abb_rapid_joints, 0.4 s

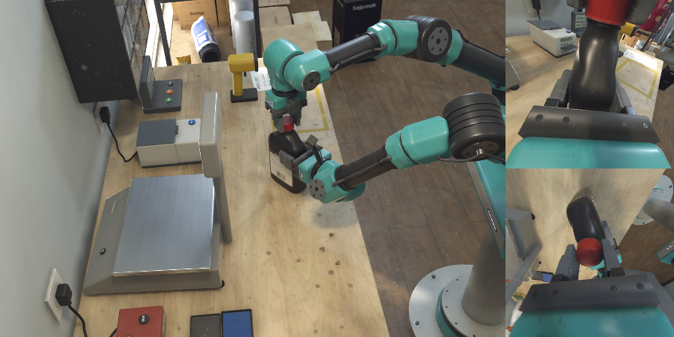R joints -31 60 42 -17 90 -87, 737 60 223, -1 0 -100, -87 -50 1, 39. L joints 2 42 95 112 48 -153, 724 73 128, 67 -74 -6, -74 -68 0, 55. Camera 740 1185 1115, 6 -73 -68, -100 -2 -7
T_ROB_R: MoveAbsJ [-31.3,59.5,41.6,-17.0,90.0,-86.7], vmax, fine, tool0;
T_ROB_R: g_MoveTo 38.7;
T_ROB_L: MoveAbsJ [1.7,42.3,95.2,111.8,48.3,-153.0], vmax, fine, tool0;
T_ROB_L: g_MoveTo 55.0;

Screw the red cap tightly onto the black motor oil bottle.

T_ROB_R: MoveAbsJ [-31.0,60.0,40.8,-16.7,90.1,-39.0], vmax, fine, tool0;
T_ROB_R: g_MoveTo 29.3;
T_ROB_L: MoveAbsJ [1.7,42.4,95.1,111.8,48.2,-153.0], vmax, fine, tool0;
T_ROB_L: g_MoveTo 45.2;
